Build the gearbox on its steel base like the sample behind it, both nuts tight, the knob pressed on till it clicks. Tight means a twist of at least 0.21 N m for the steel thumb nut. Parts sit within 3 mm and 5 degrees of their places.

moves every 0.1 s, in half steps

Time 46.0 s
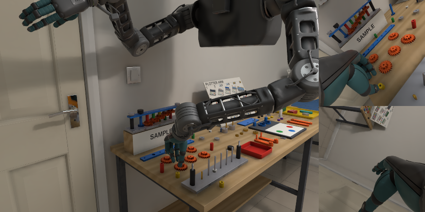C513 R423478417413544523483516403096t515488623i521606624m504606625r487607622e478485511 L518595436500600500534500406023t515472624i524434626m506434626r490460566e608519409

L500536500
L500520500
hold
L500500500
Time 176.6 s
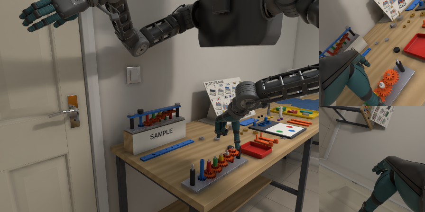C513 R423478417413545523483516403096t515488623i521606624m504606625r487607622e478485511 L568580451500600500533500406071t515511623i516394624m506456576r490460566e648498392

Lt500501500
hold
hold
L490500508500496500500t500488502i500506502
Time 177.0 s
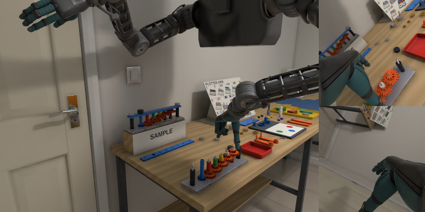C513 R423478417413545523483516403096t515488623i521606624m504606625r487607622e478485511 L568580451500600500534500406072t515512623i515394624m507457575r490460566e648498392

L478500519500494500500i500511502
L467502528500492500500t500487500i500512501
L464506531500492500500t500491497i500511497
L458512534500492500500t500491491i500510491
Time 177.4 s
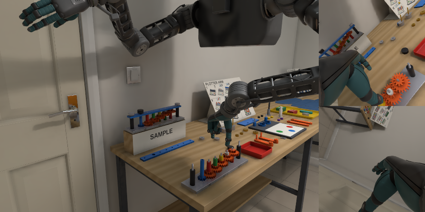C513 R423478417413545523483516403096t515488623i521606624m504606625r487607622e478485511 L561581456500600500539500408047t516495623i515411624m507457575r490460566e644503394

L453518539500490500500t500488483i500513482
L448520544500490500500t501490485i501511485
L445522547500492500500t500491491i501507493
L441522548500492500500t499497499i500501501m500500499r500500499
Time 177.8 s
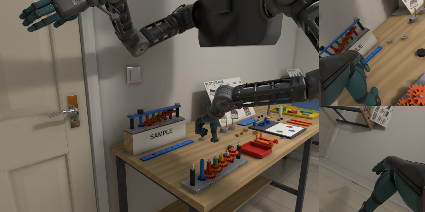C513 R423478417413545523483516403096t515488623i521606624m504606625r487607622e478485511 L550586465500600500545500411028t516483607i516424609m507457575r490460566e635512400

L441522548500492500500t500498499i500502500r500500501
L443522548500492502500i500503498r500500501
L443522548500490502500t501496498i501505497m500500498r500500498
L443522548500490500500t500499499i500500499m500500501r500500499
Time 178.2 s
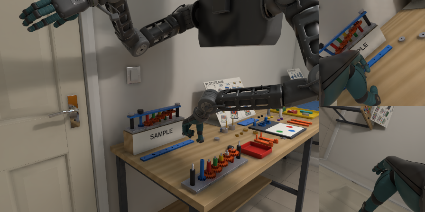C513 R423478417413545523483516403096t515488623i521606624m504606625r487607622e478485511 L538591475500600500551500414023t516480606i517427607m507457573r490460565e624521409

L443522548500492500500i500499500r500500501
L443522548500492500500r500500501
L443522548500492502500r500500501
L445520547500490502500
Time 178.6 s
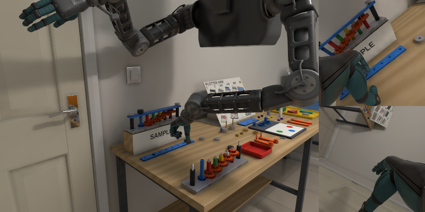C513 R423478417413545523483516403096t515488623i521606624m504606625r487607622e478485511 L526595485500600500555500417025t516481606i516426607m507457575r490460566e613526419

L446520545500490500500
L451522540500492500500
L458522534498492500500
L469522525498492502500
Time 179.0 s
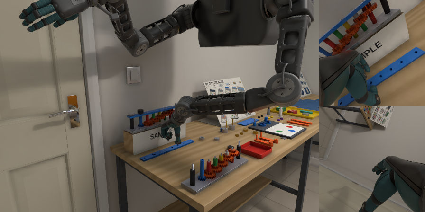C513 R423478417413545523483516403096t515488623i521606624m504606625r487607622e478485511 L516600493501600499561499421025t516481606i516426607m507457575r490460566e605529429

L478520519500494502500
L488522509
L497520503500498500500
L500514500
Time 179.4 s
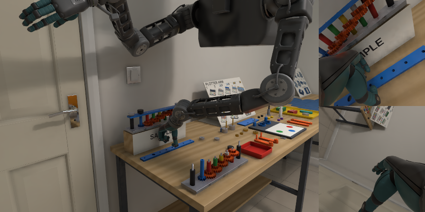C513 R423478417413545523483516403096t515488623i521606624m504606625r487607622e478485511 L514604495500600500563500422025t516481606i516426607m507457575r490460566e602530433

hold
hold
hold
L500514500
L498530500
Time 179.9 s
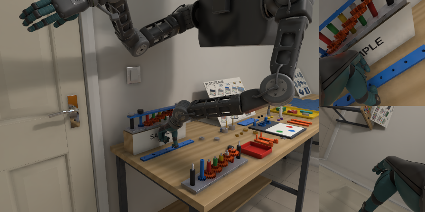C513 R423478417413545523483516403096t515488623i521606624m504606625r487607622e478485511 L514605495500600500563500422025t516481606i516426607m507457575r490460566e601530434

L498530500
L500522500
L500512500
hold
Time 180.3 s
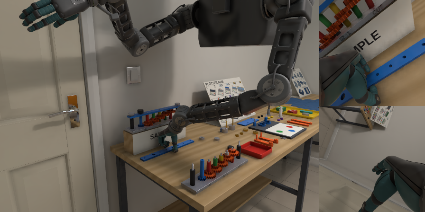C513 R423478417413545523483516403096t515488623i521606624m504606625r487607622e478485511 L513610495500600500563500422025t516481606i516426607m507457575r490460566e600530435

L500500500
Lt501495500i501506500
Lt501489500i501512500
L500502500
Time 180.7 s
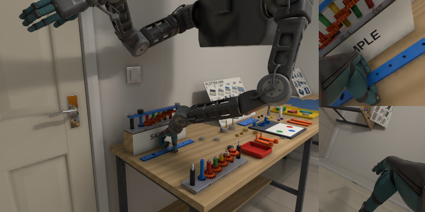C513 R423478417413545523483516403096t515488623i521606624m504606625r487607622e478485511 L513610495500600500563500422018t517476606i517431608m507457575r490460566e600530435

Lt501493500i501505500
Lt500502499i500501499m500500499
Lt500499498i501504497m500500497r500500498
Lt500496497i501507496r500500497
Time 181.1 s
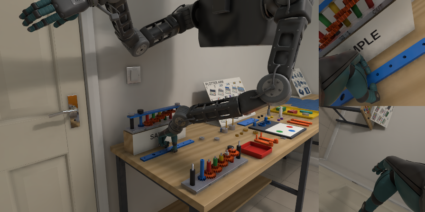C513 R423478417413545523483516403096t515488623i521606624m504606625r487607622e478485511 L513611495500600500563500422015t517476606i517434607m507457574r490460566e600530435

Lm500500497
Lt500493498i501508498m500500497r500500497
Lm500500497r500500497
L500500500m500500497
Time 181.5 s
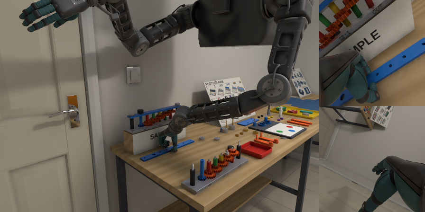C513 R423478417413545523483516403096t515488623i521606624m504606625r487607622e478485511 L513610495500600500563500422014t517474606i517434608m507457570r490460562e600530435

Lm500500497r500500497
hold
Lm500500497r500499497
L500500500
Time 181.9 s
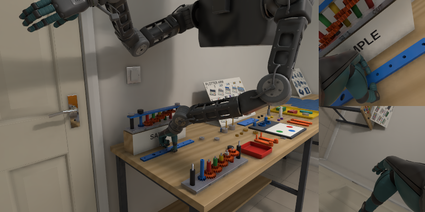C513 R423478417413545523483516403096t515488623i521606624m504606625r487607622e478485511 L513610495500600500563500422014t517474607i517434608m507457566r490460559e600530435

L500494500
L502486500m500499498r500499498
L505476495
L509468486
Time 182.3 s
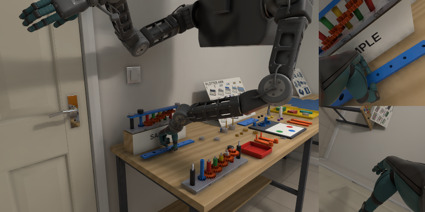C513 R423478417413545523483516403096t515488623i521606624m504606625r487607622e478485511 L514608494500600500563500422015t517474607i517434608m507456564r490458556e601530434

L520464471
L532466460
L544470447
L548472440
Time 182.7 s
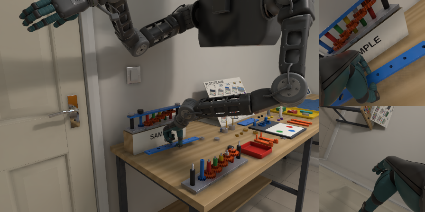C513 R423478417413545523483516403096t515488623i521606624m504606625r487607622e477485511 L520601487500600500563500422015t517474607i517434608m507456563r490458556e609529426

L551474433
L553474433
L553474433
L553476435
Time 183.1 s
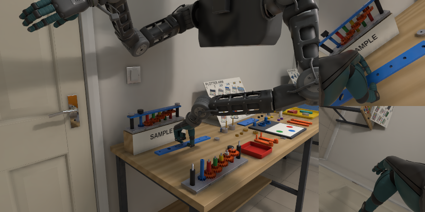C513 R423478417413545523483516403096t515488623i521606624m504606625r487607622e477485511 L531595473500600500563500422015t517474607i517434608m507456563r490458556e622524414

L553476435
L553476433500498500500
L551474433
L551476435
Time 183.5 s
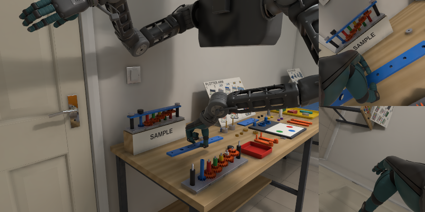C513 R423478417413545523483516403096t515488623i521606624m504606625r487607622e477485511 L542590459500600500563500423015t517474607i517434608m507456563r490458556e634516404

L549476436
L548478438
L542482448
L536488457
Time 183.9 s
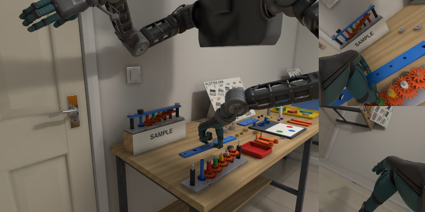C513 R423478417413545523483516403096t515488623i521606624m504606625r487607622e477485511 L552585447500600500563500423015t517474607i517434608m507456563r490458556e644505397

L527494465
L519498475
L510500488
hold
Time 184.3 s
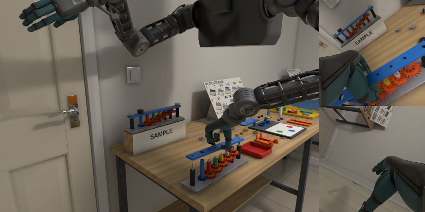C513 R423478417413545523483516403096t515488623i521606624m504606625r487607622e477485511 L557584442500600500563500423015t517474607i517434608m507456563r490458556e647501395

hold
L502506498505500497500
L503510497509500494500
L502510498507500494500
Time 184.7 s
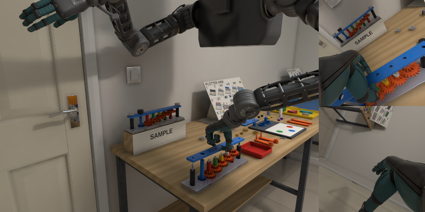C513 R423478417413545523483516403096t515488623i521606624m504606625r487607622e478485511 L557585441502600503563501423015t517474607i517434608m507456563r490458556e647501395

L500508500503500497500
L500506502
L500506500
L500506500
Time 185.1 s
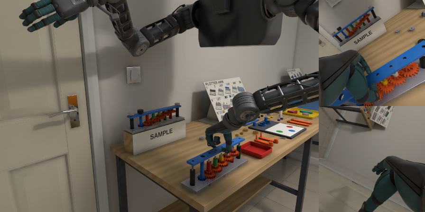C513 R423478417413545523483516403096t515488623i521606624m504606625r487607622e478485511 L557587442503600505563502423015t517474607i517434608m507456563r490458556e646502395

L500506500i502509496m500499499r500499500
L500506500
L500508500
hold
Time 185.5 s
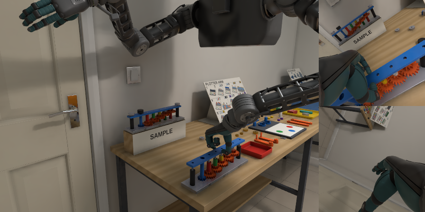C513 R423478417413545523483516403096t515488623i521606624m504606625r487607622e478485511 L557588442503600505563502423015t517474607i518434608m507455562r490457556e646503395

hold
hold
L500504500498500502500
L500508500497498505500
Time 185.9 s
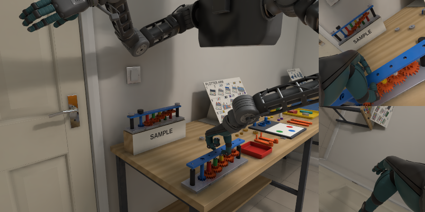C513 R423478417413545523483516403096t515488623i521606624m504606625r487607622e478485511 L557589442502600504564502423015t517474607i518434608m507455562r490457556e646503395

L502510500
L502512500
L500512500
L500510502
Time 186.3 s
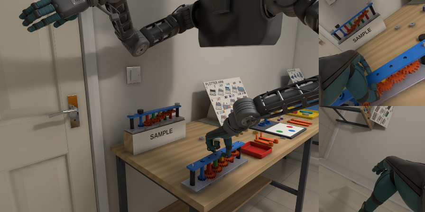C513 R423478417413545523483516403096t515488623i521606624m504606625r487607622e478485511 L557592441501600504564502423015t517474607i518434608m507455562r490457556e646504396

L500510502
L500510500
hold
L500502500
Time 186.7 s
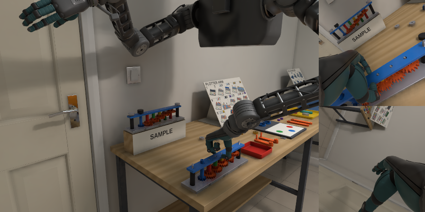C513 R423478417413545523483516403096t515488623i521606624m504606625r487607622e478485511 L557593442501600504564502423015t517474607i518434608m507455562r490457556e646504397

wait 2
Lt500497499i500505498
Lt500500501i500501500
L500500500t500502500i500498500
Lt500505501i500496500
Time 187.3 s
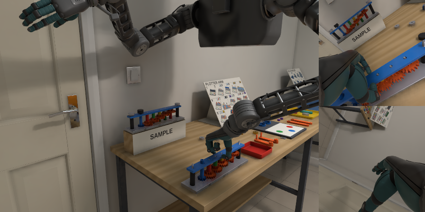C513 R423478417413545523483516403096t515488623i521606624m504606625r487607622e478485511 L557593442501600504564502423017t517475607i518432608m507455562r490457556e646504397

Lt499507500i499492499m500501503r500501502
Lt499505499m500501506r500501505
Lt499501499i499497500r500501505
Lm500500506r500501506
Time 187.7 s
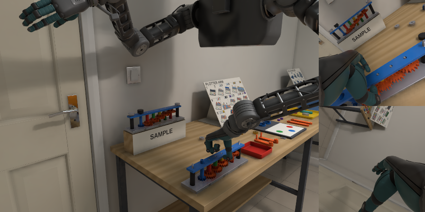C513 R423478417413545523483516403096t515488623i521606624m504606625r487607622e478485511 L557593442501600504564502423025t516481607i517426608m507456568r490458561e645504397

Lt500499500i500501500m500500505r500501505
L500498500m500501505r500501504
L500492500
L500482500
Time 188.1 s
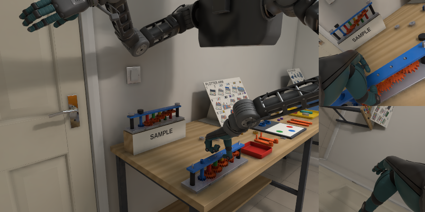C513 R423478417413545523483516403096t515488623i521606624m504606625r487607622e478485511 L557592442501600504564502423023t516480607i517426608m507457574r490460565e646504396

L500472500r500500501
L500460500
L500456498
L500458498
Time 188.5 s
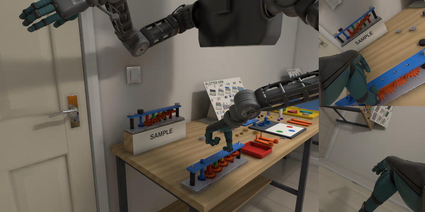C513 R423478417413545523483516403096t515488623i521606624m504606625r487607622e478485511 L557584442501600504564502423023t516480607i517426608m507457574r490460566e647501395

L500472500
hold
L500498500
hold
hold
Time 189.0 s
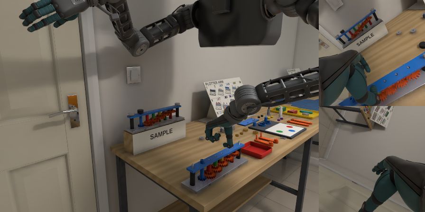C513 R423478417413545523483516403096t515488623i521606624m504606625r487607622e478485511 L557581442501600504564502423023t516480607i517426608m507457574r490460566e648499394

Lt500500501i500499502m500500501
Lt501505508i500492510m499499512
Lt502515516i501480517m498487534
Lt500526515i503473513m499456547
Lt499525508i506478505m501442537
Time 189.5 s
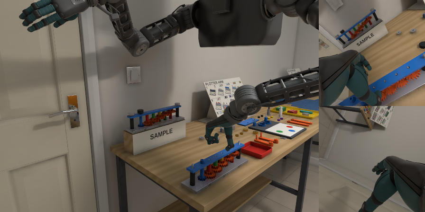C513 R423478417413545523483516403096t515488623i521606624m504606625r487607622e478485511 L557581442501600504564502423055t518494622i517406624m505444609r490459566e648499394

Li506490501m502458518
Lt499507500i504496500m501476502
Lt499504499m500490499
Lm500493499
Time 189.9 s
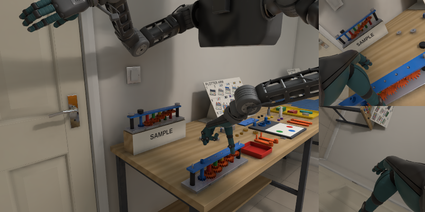C513 R423478417413545523483516403096t515488623i521606624m504606625r487607622e478485511 L557581442501600504564502423096t516512623i523395624m506397626r490459566e648499394

hold
L502498510498504500500t500486502i500514501m500512500
L506496527494508501500t500484502i500515501m500512500
L511498549492510502500i500513500m500512500
